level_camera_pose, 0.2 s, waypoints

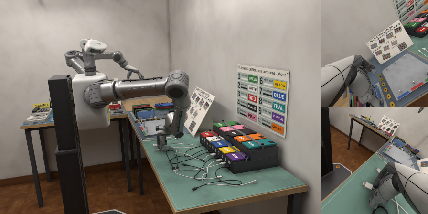R -33 630 1478, -13 99 -8, -34 3 94, 6, tips 17 35 122, 18 67 124, 7 47 80, -11 44 72. L -211 301 1992, 0 100 0, -97 0 -24, 104, tips 9 10 133, 25 -112 135, 6 -113 135, -11 -113 131. Base. Camera 633, -1 24 97, 100 5 0
R492657620487599492466503594006t500500500i500500500m500500500r500500500 L447575748500600500403500476104t500500500i500500500m500500500r500500500 B500500500

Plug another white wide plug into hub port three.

R492658620488599493466503594002t501504500i500495500
